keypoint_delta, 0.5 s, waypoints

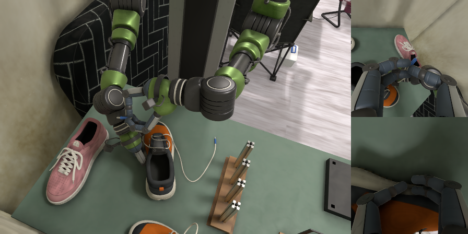R -84 775 355, 21 97 -8, -47 17 86, 7, tips 0 -13 130, 12 12 130, -12 10 129. L -99 515 335, -75 64 -17, -55 -46 70, 0, tips 0 4 127, 12 -6 130, -12 -2 128. Base. Camera 790, 4 83 56, 100 -4 0

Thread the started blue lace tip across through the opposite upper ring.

R518501505500498493498500502t500500500i500500500m500503503 L499500499502501502502501502t500489491i500512493m500509494 B500500500
